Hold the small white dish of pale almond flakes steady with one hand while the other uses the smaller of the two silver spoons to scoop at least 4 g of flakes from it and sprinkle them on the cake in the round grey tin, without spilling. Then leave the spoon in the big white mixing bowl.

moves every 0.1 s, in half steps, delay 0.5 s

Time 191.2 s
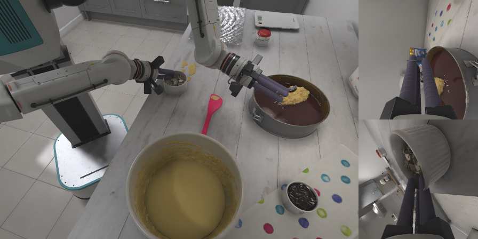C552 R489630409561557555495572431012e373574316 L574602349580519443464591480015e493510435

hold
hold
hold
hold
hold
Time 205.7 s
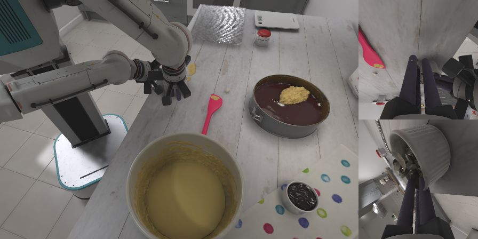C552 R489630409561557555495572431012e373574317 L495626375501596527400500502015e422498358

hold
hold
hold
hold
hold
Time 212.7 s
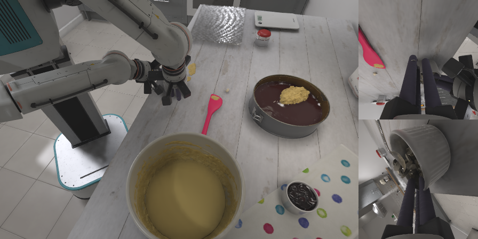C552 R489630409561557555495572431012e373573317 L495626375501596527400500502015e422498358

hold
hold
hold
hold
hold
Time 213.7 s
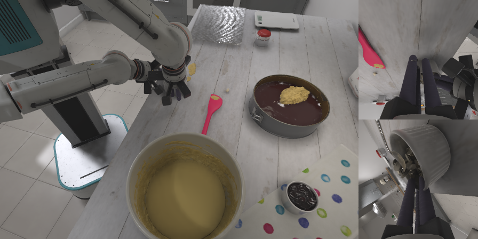C552 R489630409561557555495572431012e373573317 L495626375501596527400500502015e422498358

hold
hold
hold
hold
hold
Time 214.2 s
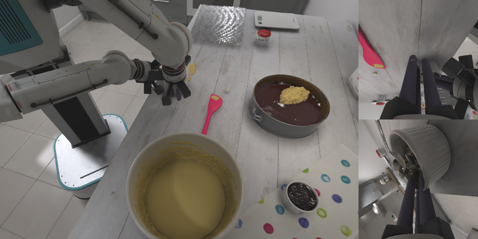C552 R489630409561557555495572431012e373573317 L495626375501596527400500502015e422498358

hold
hold
hold
hold
hold
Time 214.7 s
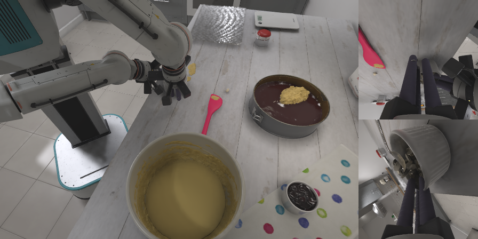C552 R489630409561557555495572431012e373573317 L495626375501596527400500502015e422498358

hold
hold
hold
hold
hold
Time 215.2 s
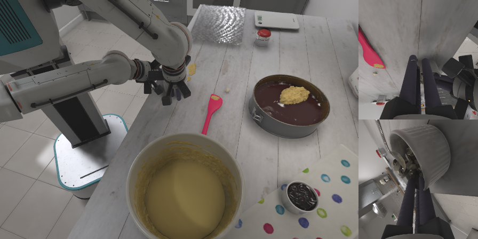C552 R489630409561557555495572431012e373573317 L495626375501596527400500502015e422498358

hold
hold
hold
hold
hold
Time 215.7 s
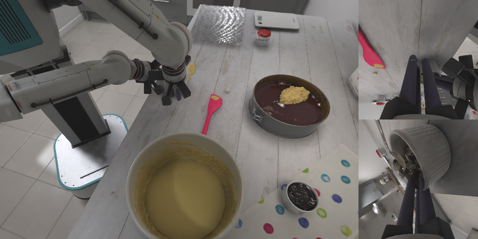C552 R489630409561557555495572431012e373573317 L495626375501596527400500502015e422498358

hold
hold
hold
hold
hold
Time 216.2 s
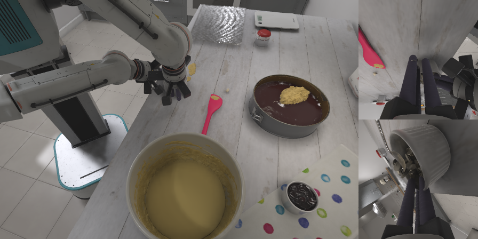C552 R489630409561557555495572431012e373573317 L495626375501596527400500502015e422498358

hold
hold
L498494502502500500500e504502500
L502490502506498499500e504502500
L506484503510496499500e504506496
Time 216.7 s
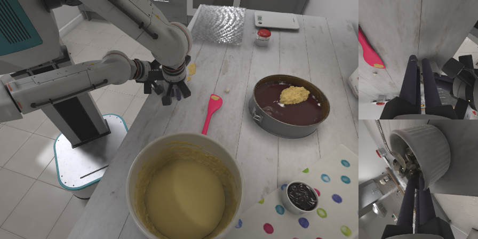C552 R489630409561557555495572431012e373573317 L495626375501596527400500502015e422498358

L509478505512496499500e505510493
L518476502514498500500e513508495
L529476493514502500500e528506501
L544482485510506501500e545502509
L555488478506510501500e551506508
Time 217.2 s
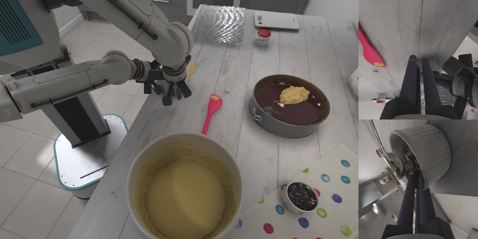C552 R489630409561557555495572431012e373574316 L496625375501595530400501501015e422497359

L561490475502514498500e546514501
L566492469500516498500e541520497
L568492468498516498500e543524497
L568492470498516498500e542526499
L568492470500516498500e544528499
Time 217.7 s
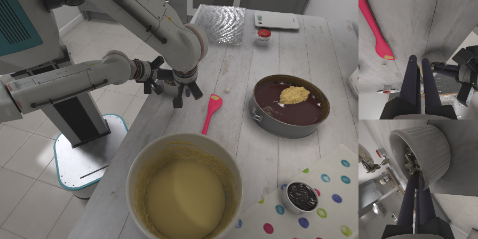C552 R489630409561557555495572431012e373574317 L505620373501591540400500503015e428498359

L568492470500518500500e546530499
L570492470498518500500
L568492471498516498500
L568492471500516498500
L568492471500518498500
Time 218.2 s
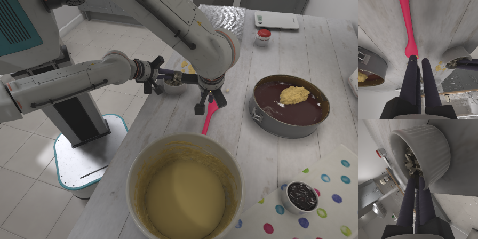C552 R489630409561557555495572431012e373573316 L524618365507591540402500518015e439502360

L567494473498516498500
L568492471498516498500
L568492471500518498500
L570492472500518498500
L565492473496516498500
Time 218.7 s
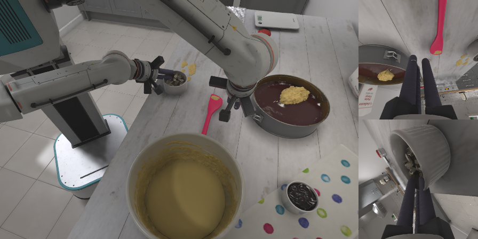C552 R489630409561557555495572431012e373573316 L544616356513591539406500533015e452509361

L561492477493514495500
L549490479485512488500
L536488482478510481500e496484504
L519484488472506477500e474460497
L507484493468502476500
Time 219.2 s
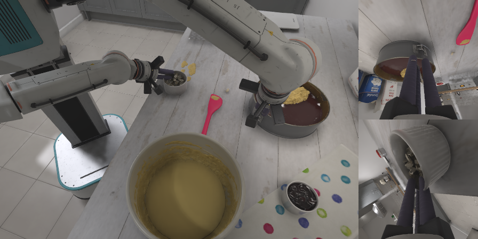C552 R489630409561557555495572431012e373573316 L563615348520591536412500548015e465520364

L502484496469500474500
L500484498469500474500
L498486498467500476500
L498486498467502476500
L498486500468500476500
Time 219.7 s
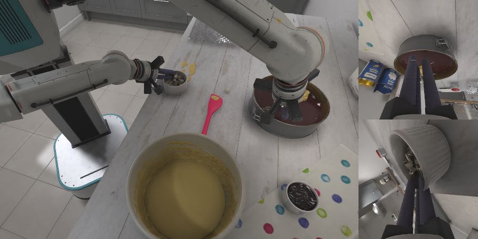C552 R489630409561557555495572431012e373573316 L574613343535592517418521553015e468519367

L498486502468500476500
L498486502468500476500
L498488504470500476500
L498488504470500476500
L498488502469500474500e547500566
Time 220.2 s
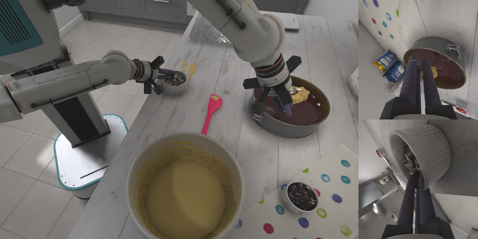C552 R489630409561557555495572431012e373574316 L575610342555583490427554542015e461502373

L498488502467500474500e543512549
L494488501465500474500e543522543
L494488503463500474500
L495488507463500474500
L497484510460496481500
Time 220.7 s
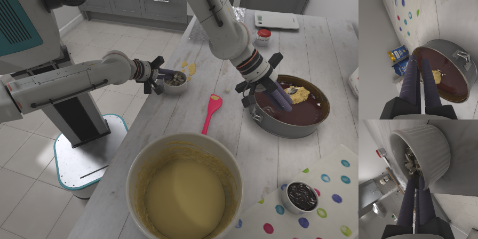C552 R489630409561557555495572431012e373574316 L575607343572563469442578522015e469494391

L503476510458492493500
L509472513459490509500
L514466516461488526500e521500583
L518464520461486538500e513494598
L522464523463486544500e509496598
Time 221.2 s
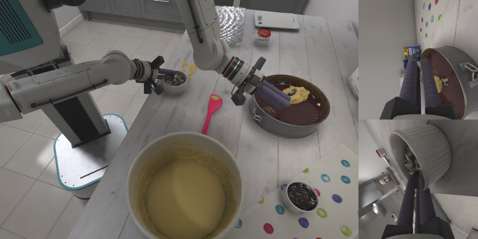C552 R489630409561557555495572431012e373573316 L574605344583532454461592493015e480498403

L524470521467486545500e504498585
L524474519473490543500e501500564
L517486512488496539500e493492527
L510494503504504535500
L501502490523512529500
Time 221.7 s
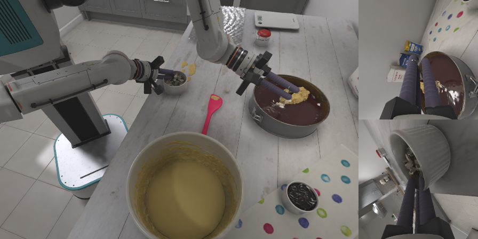C552 R489630409561557555495572431012e373574316 L578597348583530453448572455015e485500422

L494510483538520522500
L488518481544526519500
L484520480546528517500
L482522484548528518500
L479526488550530518500
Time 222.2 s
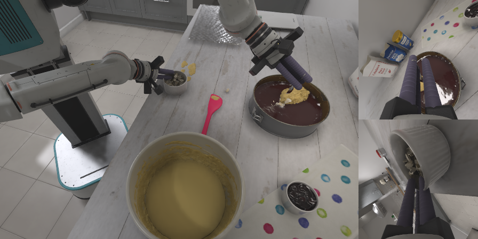C552 R489630409561557555495572431012e373574316 L583593351569554452429543445015e484497435

L477528491552530518500
L474528497554532518500
L472528499556532520500
L471528505556532520500
L471528509554532518500
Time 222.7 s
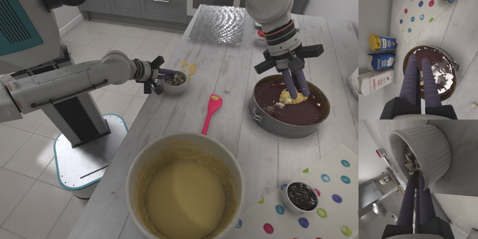C552 R489630409561557555495572431012e373573316 L580599345547582467412545485015e476492407

L473524511548530518500
L476518513541524515500
L483512512531518510500
L485506508519512506500
L489502505510506503500
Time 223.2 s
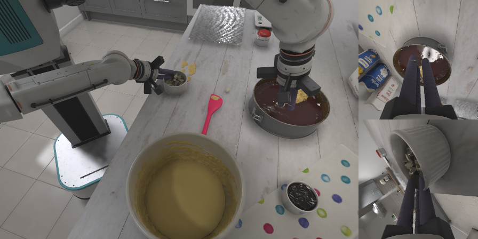C552 R489630409561557555495572431012e373573316 L574607345526597504408523532015e476505387

hold
hold
hold
hold
hold
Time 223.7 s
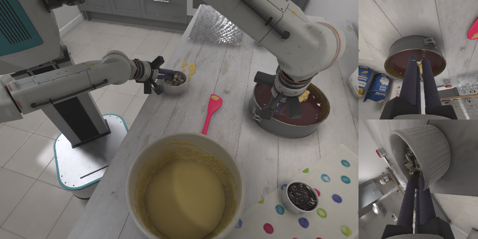C552 R489630409561557555495572431012e373573316 L569612347519594529415501552015e477518377

hold
L496496504
hold
hold
hold
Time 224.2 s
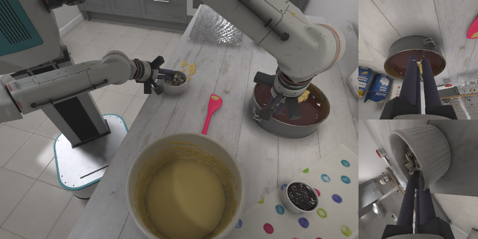C552 R489630409561557555495572431012e373573316 L569612347519594529415501552015e477518377

hold
hold
hold
hold
hold
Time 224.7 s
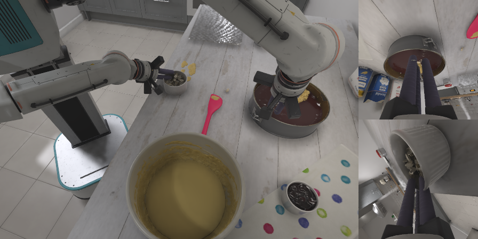C552 R489630409561557555495572431012e373573316 L569612347519594529415501552015e477518377

hold
hold
hold
hold
hold
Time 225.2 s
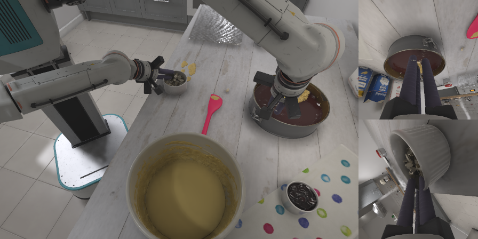C552 R489630409561557555495572431012e373573316 L569612347519594529415501552015e477518377

hold
hold
hold
hold
hold
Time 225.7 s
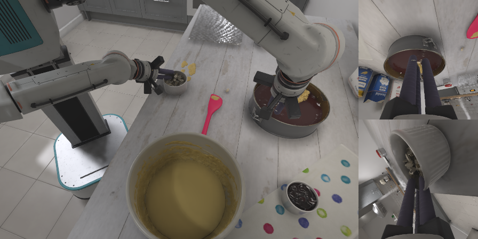C552 R489630409561557555495572431012e373573316 L569612347519594529415501552015e477518377

hold
hold
hold
hold
hold
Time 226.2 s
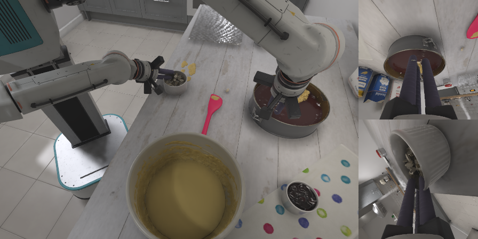C552 R489630409561557555495572431012e373573316 L569612347519594529415501552015e477518377

hold
hold
hold
hold
hold
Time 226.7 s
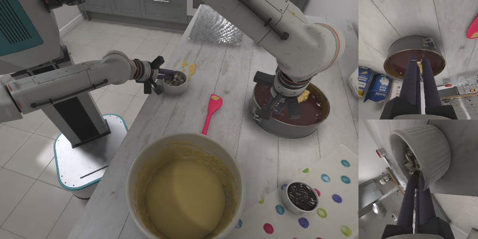C552 R489630409561557555495572431012e373573316 L569612347519594529415501552015e477518377

hold
hold
hold
hold
hold
